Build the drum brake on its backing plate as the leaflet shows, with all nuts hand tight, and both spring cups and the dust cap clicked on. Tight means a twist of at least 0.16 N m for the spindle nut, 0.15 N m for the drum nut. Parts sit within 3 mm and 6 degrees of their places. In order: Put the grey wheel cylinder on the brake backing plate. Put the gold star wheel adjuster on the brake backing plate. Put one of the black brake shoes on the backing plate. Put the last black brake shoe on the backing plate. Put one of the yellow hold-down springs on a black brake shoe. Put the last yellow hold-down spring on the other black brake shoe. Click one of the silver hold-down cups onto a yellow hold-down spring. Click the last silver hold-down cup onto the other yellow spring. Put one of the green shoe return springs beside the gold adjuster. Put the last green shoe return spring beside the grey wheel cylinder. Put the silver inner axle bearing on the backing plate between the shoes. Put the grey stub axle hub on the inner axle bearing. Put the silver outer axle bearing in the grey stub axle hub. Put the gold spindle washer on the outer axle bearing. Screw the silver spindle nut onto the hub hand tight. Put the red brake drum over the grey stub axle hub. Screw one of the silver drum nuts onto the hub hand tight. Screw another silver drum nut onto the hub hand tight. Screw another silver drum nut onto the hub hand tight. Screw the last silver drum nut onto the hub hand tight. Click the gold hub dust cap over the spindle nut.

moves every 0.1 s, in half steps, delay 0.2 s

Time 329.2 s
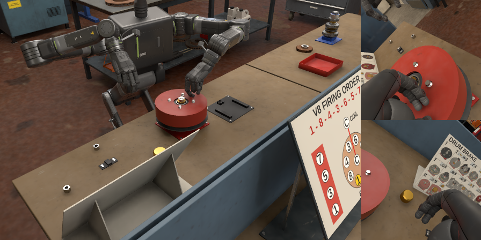C535 R453646522500600500553500415040t515520624i524574625m506574625r490540566l479539560e364618540 L516669545500600499587500550014t515470625i523440625m506440625r490460566l479461559e573630623

L502518501
L501520503t500499500
L503524503
L503526503i500498501
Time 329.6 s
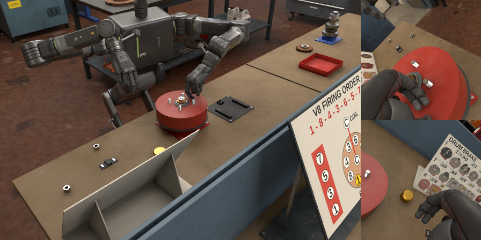C535 R453646522500600500553500415040t515520624i524574625m506574625r490540566l479539560e364618540 L516671545500600500587500550013t515468624i524440625m506440625r490460566l479461559e573631623

Lm500498500
hold
Li500497501m500498501
Lm500500501
L503498499500500500500
L504488500502500501500
L506476502502500501500i501497501
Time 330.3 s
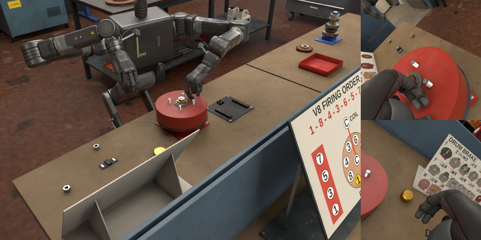C535 R453646522500600500553500415040t515520624i524574625m506574625r490540566l479539560e364618540 L516671545500600499587500550014t515468624i523440625m506438625r490460566l479461559e573631623

L507460505i500501500m500501499
L506448507500500500500t500501500
L502462505
hold
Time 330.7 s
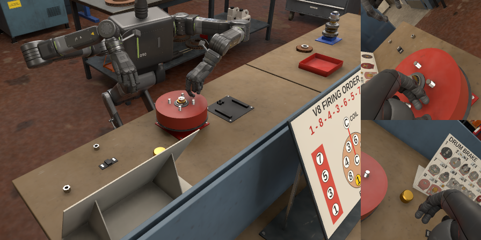C535 R454646521500600500553500415040t515520624i524574625m506574625r490540566l479539560e364618540 L517667544500600501587499549014t515467624i524437626m506438626r490460566l479461559e573629623

hold
hold
L501498503
Rt500499501i500502501
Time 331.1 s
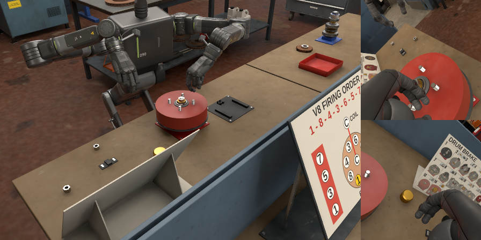C535 R453646521500600500553500415040t515520624i524574625m506574625r490540566l479539560e364618540 L517663545500600501587500549014t515468624i524438626m506439625r490460566l479461559e573627622

Rt500492502i498509502m499490495
Rt500481501i495519501m499478479
Rt501474499i494522499m500472461
Rt501477497i494520497m501482457
Ri496512497m501494474
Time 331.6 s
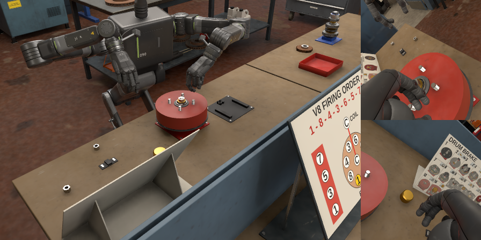C535 R453646521500600500553500415048t514511626i521585627m505562617r490540566l479539560e364618540 L517663545500600501587499549014t515468624i524438626m506439625r490460566l479461559e573627622

Ri498506498m501499490
Rm500499497
hold
hold
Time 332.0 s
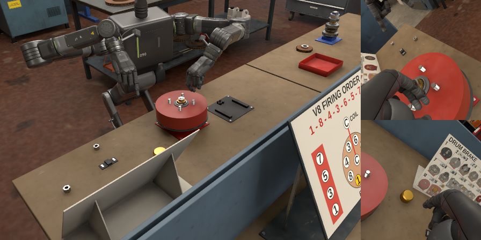C535 R453646521500600500553500415071t515488623i515604624m506544576r490540566l479539560e364618540 L517663545500600501587499549014t515468624i524438626m506439625r490460566l479461559e573627622

R499500502t500502501i500499500 L502498505500498500500
R487512495500498500500t500511501i500494501 L509496510500492500500
R472528484500494500500t500516501i500489501 L518492520500484500500
R454546471500490500500t500512501i500491500 L527488530500472500500e525482546
R444556463500488500500t500507501 L532484539500466500500e528476559
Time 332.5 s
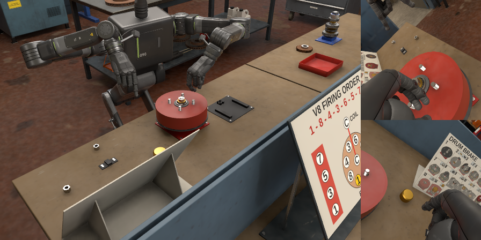C535 R452648520500600500554500416062t515493624i515597626m506543575r490540566l479539560e363619540 L518662546500600501585499552014t515468624i524438626m506439625r490460566l479461559e573627623

R435564457500486500500i500493499 L537484543500462500500
R434568454500486500500t500502498i500491500 L539484543500460500500
R434568454498486499500t500506499i500490500 L539484542500460500500
R434568454498486499500t500508500i500489500 L539484542500460500500
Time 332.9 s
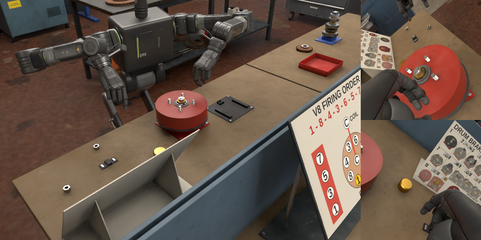C535 R442658513500600500560500420047t515504625i515588626m506543575r490540566l479539560e352628548 L524660552500600501573499568014t515468624i524438626m506439625r490460566l479461559e578623634

R433568456500484500500t500510500i500490500 L539486542500460500500
R433568456500486500500t500510500i500494500 L539486543500460500500
R437568458498486499500t500509500i500497500 L539484543500460500500
R445564461498488499500t500499499i500496499 L539482543501462498500e506482556
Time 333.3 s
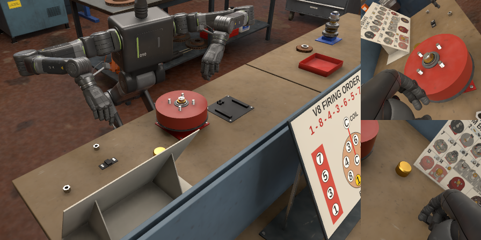C535 R429672504500600500568500427032t515512625i515575626m506543575r490540566l479539560e344635558 L532657560500600501551499586014t515468624i524438626m506439625r490460566l479461559e582621647

R459556473500492500500t500503499i500492498m500501498r500500498l500500499 L539484542501462498500
R476544484500494500500t500504500i499500500m500501500r499500500l500499500 L539484542500460500500
R491524496t500505500i500498500m500501500r500500499l500500499 L539486542500460500500
Rt500501500i500503500m500500501r500500501l500500501 L539484543500460500500
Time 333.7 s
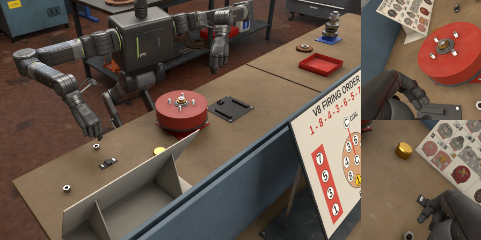C535 R417687495501600501574500433022t515519624i516568625m506544573r490540565l479539559e341636562 L540654569500600500522500597014t515468624i524438626m506439625r490460566l479461559e584618659

R501498503t500501500i500502500 L539484543501460498500
L539484542501460498500
L538484541500462500500
L539484542500460500500
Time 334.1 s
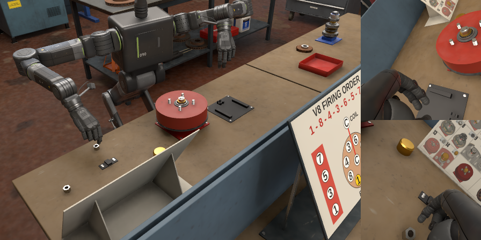C535 R416689495501600500575500433020t515522624i515571625m506544574r490540566l478539560e340636563 L548651577500600500494500600014t515468624i524438626m506439625r490460566l479461559e584618669

R502498501 L539484542500460500500
L538486541500460500500e495494535
L538486541500462500500
L536486538501464498500
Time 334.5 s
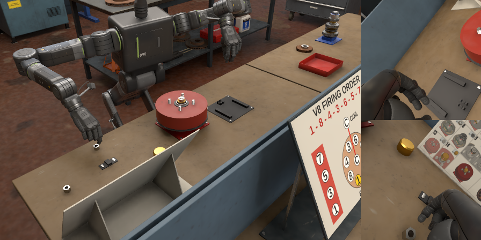C535 R416689495501600500575500433020t516523624i515571625m506544574r490540566l478539560e340636563 L555648585500600500467500594014t515468624i524438626m506439625r490460566l479461559e583618676

L530490532503470499500
L522490522501478498500
L511494511
L505498504500496500500
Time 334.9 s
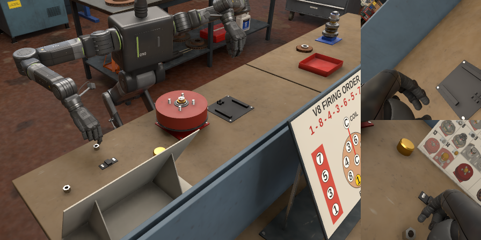C535 R416689495501600500575500433020t516523624i515571625m506544574r490540566l478539560e340636563 L562646592500600500446500584014t515468624i524438626m506439625r490460566l479461559e582617682

hold
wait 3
R501500498 L500502500
hold
hold
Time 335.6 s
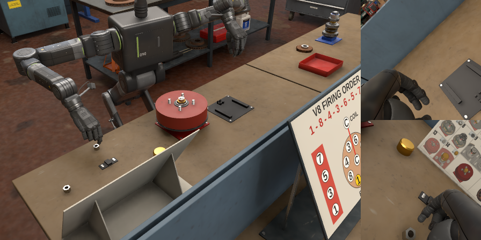C535 R416689495501600500575500433020t516523624i515571625m506544574r490540566l478539560e340636563 L563646593501600500443500582014t515468624i524438626m506439625r490460566l479461559e582618683

L500498500
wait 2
R500514500499500502500
R500530500
R500540500497500501500
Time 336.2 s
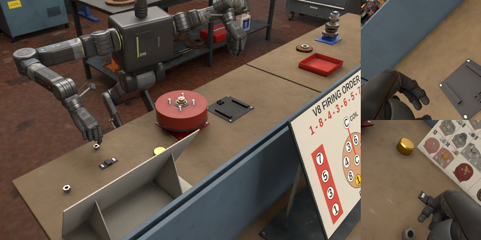C535 R416689495501600500575500433020t516523624i515571625m506544574r490540566l478539560e341636562 L563646593501600500443500582014t515468624i524438626m506439625r490460566l479461559e582618682

R500534500
R499522502
hold
hold
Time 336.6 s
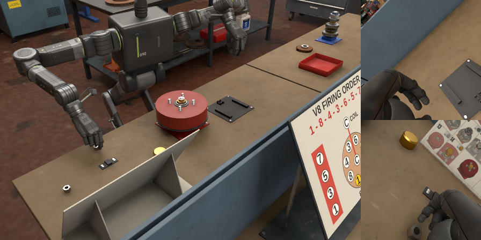C535 R416696494500600499575500433020t516523624i515571625m506544574r490540566l478539560e341636562 L563646593501600500443500582014t515468624i524438626m506439625r490460566l479461559e582618682

hold
Lt504498500i501496500m500499501
R502498501 Lt527488497i502480501m501487505r500501505l500500501
Lt545470485i503447492m501456504r498493532l499500516
Lt544454469i502434480m499428490r494453553l493479540
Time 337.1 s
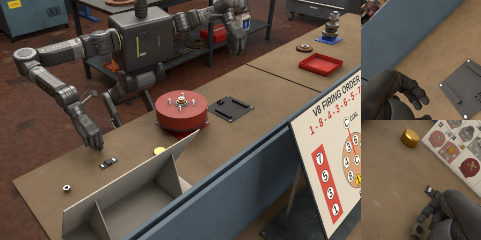C535 R416697494500600499575500433020t516523624i515571625m506544574r490540566l478539560e341636562 L563646593501600500443500582014t516468624i524438626m506439625r490460566l479461559e582618682

Lt520447458i500447475m497431477r490408533l482436536
Lt496456462r493411501l481421509
Lt489474478i500491492m499484487r500448481l488445489
Lt494491493i499501501m500497497l498481488
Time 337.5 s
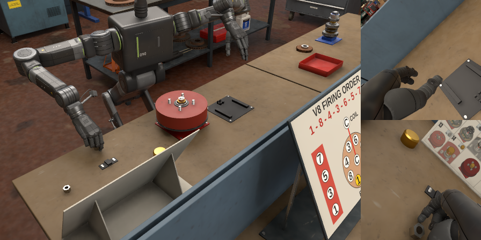C535 R416697494500600499575500433020t516523624i515571625m506544574r490540566l478539560e341636562 L563646593500600500443500582038t568422595i527370610m506368620r483413622l472437601e582618682

Lt498507506i494522517m499521513r502505503l500498498
Lt494523514i490555526m499568516r503545517l502517509
Lt483536512i493578519m501595483r506586497l510558508
Lt470544501i498566505m503575456r506583459l516574479
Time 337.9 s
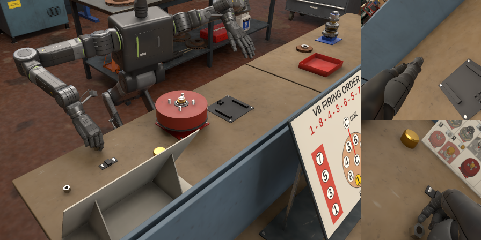C535 R416697494500600499575500433020t516523624i515571625m506544574r490540566l478539560e341636562 L563646593501600500443500582021t559399576i524367608m504358612r483363605l460383591e582618682

Lt473536494i500537497m502533457r504548451l513553458
Lm501507480l509519467
Lt493508497m500502493l503502488
Lt497502499m500500495r500500495l501500495
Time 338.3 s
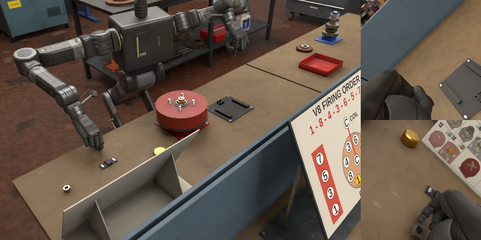C535 R416697494500600499575500433020t516523624i515571625m506544574r490540566l478539560e341636562 L563646593501600500443500582000t531445585i517448626m506455583r489459578l475460576e582618682

Rt500505500i500496500 Lt498502499r500499495
Lt497502499
Rt499505500i499496500 Li500502499
Rt499504500i499496500
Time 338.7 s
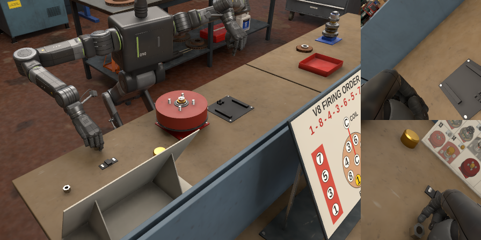C535 R416697494500600499575500433019t516524624i515571625m506544574r490540566l478539560e341636562 L563646593501600500443500582000t523454582i517450625m506456575r490460567l478461561e582618682

Rt500504500i500496500 Li500501500
Rt500504500i500495500
Rt500504500i501495500 Li500501500
Rt500501500i500498500 Li500501500
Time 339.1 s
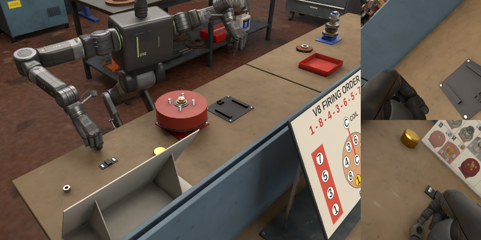C535 R416697494500600499575500433010t515530624i515565625m506544574r490540566l478539560e341636562 L563646593501600500443500582000t521455581i517452624m506456574r490460566l478461560e582618682

Rt501505498i501495498m500500499r500500499l500500499
Rt501509497i501491497m500500497r500500497l501500497
Rt501511496i502489496
Rt501511497m500500497r500500497l501501497
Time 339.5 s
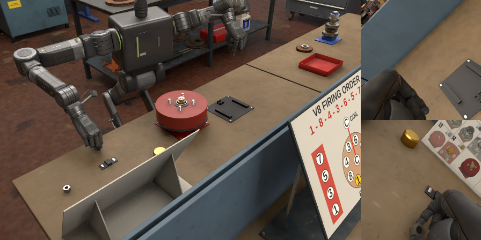C535 R416697494500600499575499433008t515531625i515564626m506544574r490540566l478539560e341636562 L563646593501600500443500582000t521456581i517453624m506456574r490460566l478461560e582618682

Rm500500497r500500497l501501497
Ri501490497m500500497r500500497
R500490500m500500497r500500497l500500498 L497502497499504502500
R500480500 L492504488499512504500
